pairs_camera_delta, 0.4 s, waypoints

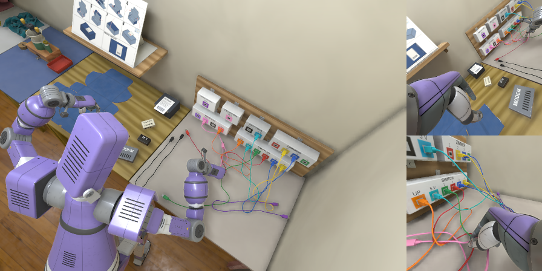R 89 185 1307, 12 6 99, 90 41 -13, 0, tips 15 40 125, 16 54 126, 6 45 63, -10 43 56. L -537 -101 1145, -9 50 86, -77 51 -38, 15, tips 15 -25 124, 15 -68 125, 6 -43 75, -10 -40 67. Base. Camera 1251, 10 -50 -86

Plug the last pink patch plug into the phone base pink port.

R: position x=+0 y=+0 z=+0 rotation rx=+0.0 ry=-0.1 rz=+0.0 thumb thumb_x=+1 thumb_y=+16 thumb_z=-5 index index_x=+3 index_y=-16 index_z=-6 middle middle_x=+0 middle_y=-1 middle_z=+0 ring ring_x=+0 ring_y=+0 ring_z=+0 | L: position x=+0 y=+0 z=+0 grip=+1 thumb thumb_x=+0 thumb_y=+1 thumb_z=+0 index index_x=+1 index_y=+0 index_z=+0 middle middle_x=+0 middle_y=+0 middle_z=+0 ring ring_x=+0 ring_y=+0 ring_z=+0 | base forward=+0 left=+0 turn_left=+0.0
